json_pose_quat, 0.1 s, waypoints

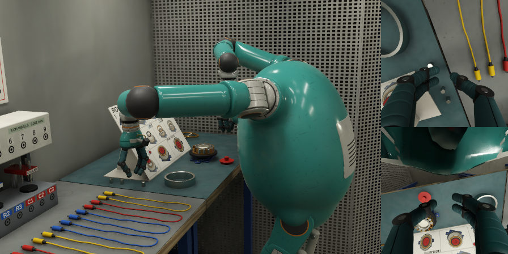R 213 -12 176, 0 1 -100, 1 100 1, 28, tips 0 -23 146, 12 22 147, -12 22 147. L 435 286 65, 0 0 -100, 28 96 0, 20, tips 0 19 146, 12 -17 147, -12 -18 146. Base. Camera -477 1485 577, 48 -84 -24, -87 -49 -3
{"right": {"position": [0.213, -0.012, 0.176], "rotation": [0.000, -0.007, -1.000, -0.007], "gripper": 0.028, "thumb": [0.000, -0.023, 0.146], "index": [0.012, 0.022, 0.147], "middle": [-0.012, 0.022, 0.147]}, "left": {"position": [0.435, 0.286, 0.065], "rotation": [0.000, 0.140, 0.990, 0.000], "gripper": 0.020, "thumb": [0.000, 0.019, 0.146], "index": [0.012, -0.017, 0.147], "middle": [-0.012, -0.018, 0.146]}, "base": [0.000, 0.000, 0.000]}

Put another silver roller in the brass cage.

{"right": {"position": [0.214, -0.012, 0.176], "index": [0.012, 0.021, 0.147]}, "left": {"position": [0.528, 0.298, 0.059], "rotation": [0.000, 0.039, 0.999, 0.004], "index": [0.012, -0.018, 0.147]}}
